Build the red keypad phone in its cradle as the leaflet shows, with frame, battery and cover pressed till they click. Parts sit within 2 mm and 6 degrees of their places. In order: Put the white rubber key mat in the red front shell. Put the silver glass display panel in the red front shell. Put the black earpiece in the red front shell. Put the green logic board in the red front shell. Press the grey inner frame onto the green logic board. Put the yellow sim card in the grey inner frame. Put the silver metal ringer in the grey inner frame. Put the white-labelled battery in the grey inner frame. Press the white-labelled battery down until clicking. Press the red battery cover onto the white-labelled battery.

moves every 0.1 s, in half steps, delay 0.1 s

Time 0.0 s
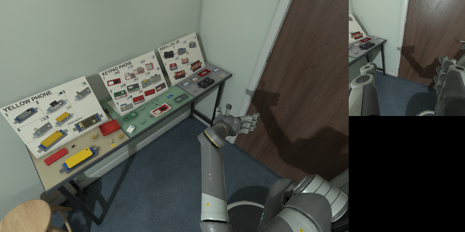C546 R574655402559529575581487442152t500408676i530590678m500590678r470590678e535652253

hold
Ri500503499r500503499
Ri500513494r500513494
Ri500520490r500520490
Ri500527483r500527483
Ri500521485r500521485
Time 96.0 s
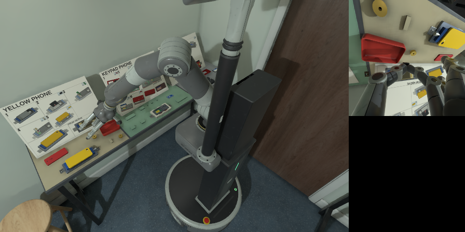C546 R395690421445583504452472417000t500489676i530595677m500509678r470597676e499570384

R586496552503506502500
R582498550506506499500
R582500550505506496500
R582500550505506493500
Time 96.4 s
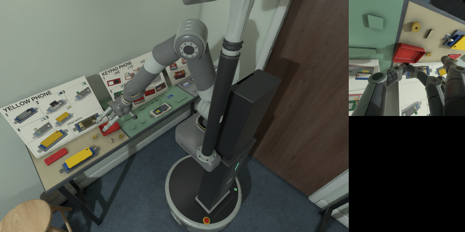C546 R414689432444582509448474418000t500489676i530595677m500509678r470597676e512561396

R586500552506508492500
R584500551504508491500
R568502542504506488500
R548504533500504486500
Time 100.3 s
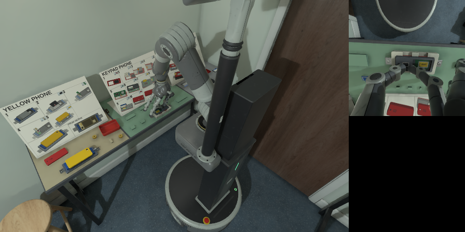C546 R480701473500600500426500433004t500485676i530622659m500513678r470623659e501565404

hold
R502488501t500491500m500509500
R502474504t500484500m500516500
R507460507502500501500
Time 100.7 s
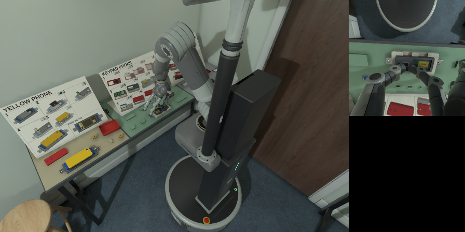C546 R480700474500600500426500433008t500483676i530625657m500514678r470624657e502565403

R517450517505500503500
R537450538508500506500
R553458556510500507500e555478511
R563468568513500506500
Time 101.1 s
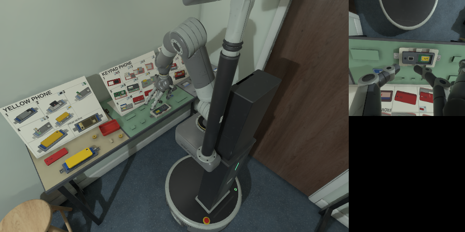C546 R484690478497600504426500433035t500470676i530625656m500528678r470624657e512561402

R568476571517500507500e515494506
R568482571521500505500e507498505
R566488573522502503500e517494514
R570490575525502503500e513496516
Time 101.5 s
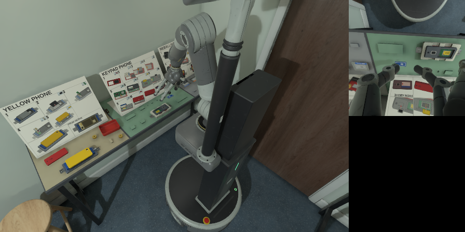C546 R498684494491598515426503433036t500469676i530625656m500529678r470624657e519558405

R571492576528502502500e510498514
R571494573532502500500e525494520
R569496572533502498500
R560496564528502498500
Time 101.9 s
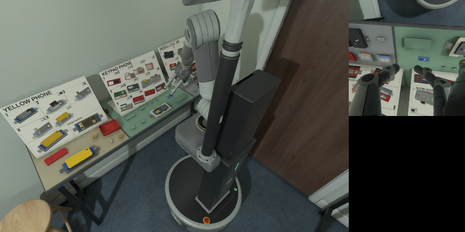C546 R514682511489593534425515435036t500469676i530625656m500529678r470624657e524556410

R550498554524502497500e538496526
R545500548522502496500e538496529
R534500538515504496500e529498525
R523498526
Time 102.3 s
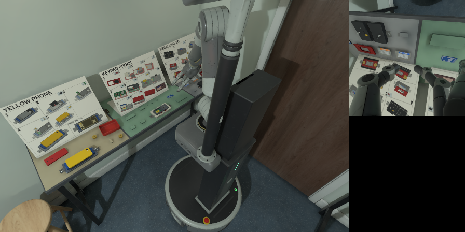C546 R526682524490586550425527440036t500469676i530625656m500529678r470624657e535555417

R515498520502500497500
R515498520502500497500
R516500519502502497500
R516500519502502497500
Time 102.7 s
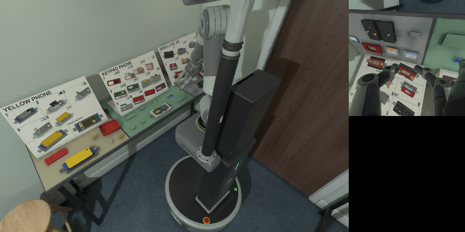C546 R530681529493584553425530441036t500469676i530625656m500529678r470624657e536555421

R516500519
R521500522502500497500e485504519
R530502533502502497500e473508528
R536502542503502495500e469512537
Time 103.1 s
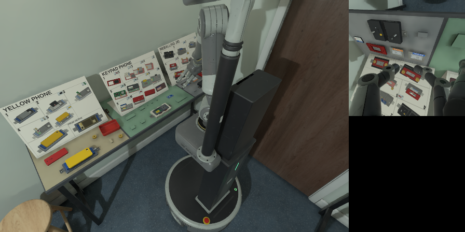C546 R535681534495584554425533442036t500469676i530625656m500529678r470624657e533556424

R545500548502502494500e466514542
R552498558502502494500e464520555
R562502572500502493500e463528571
R567504578496502492500
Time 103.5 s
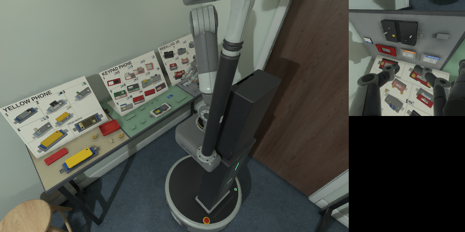C546 R544682545499583555426537444036t500469676i530625656m500529678r470624657e525559434

R569502577495502494500
R569502577492502494500
R569504577489502495500
R567508578485502497500
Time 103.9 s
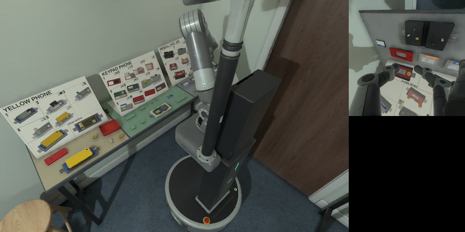C546 R560682562504586551427538443036t500469676i530625656m500529678r470624657e518569454

R567510578481502499500
R564512573478500500500
R557514566476500500500
R551514557477500501500
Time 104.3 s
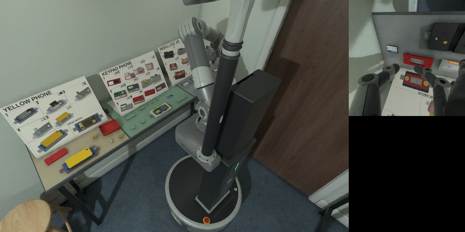C546 R574685579506593537427529438036t500469676i530625656m500529678r470624657e520585476

R542514548479500502500
R535516544478500504500
R530518538479500505500
R526522530481500504500
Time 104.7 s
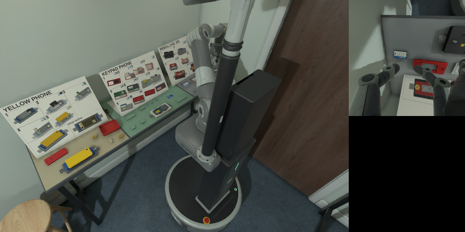C546 R584689590504598518426516434036t500469676i530625656m500529678r470624657e533602493

R521522526482500505500
R517530521485500504500
R514540515488500504500
R506538509492500504500
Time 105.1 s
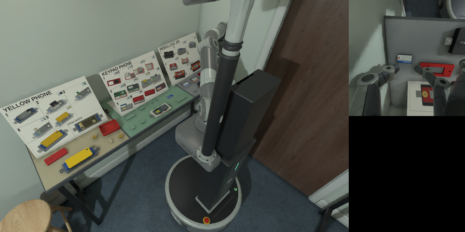C546 R589694595502600504426504433036t500469676i530625656m500529678r470624657e550619502

R502528504
R499514502
hold
R500500500
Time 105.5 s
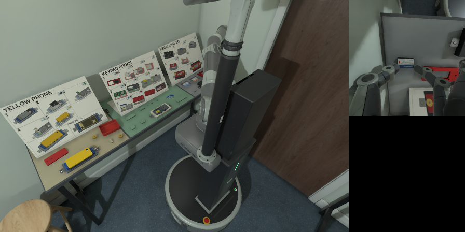C546 R590701596500600500426500433036t500469676i530625656m500529678r470624657e556627504

hold
hold
hold
R500510500
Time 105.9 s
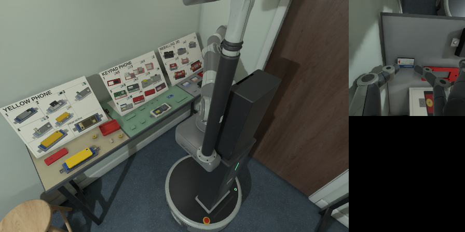C546 R590701596500600500426500433036t500469676i530625656m500529678r470624657e556627504

R500518500500498500500
R499520502
R500514500
R500510500
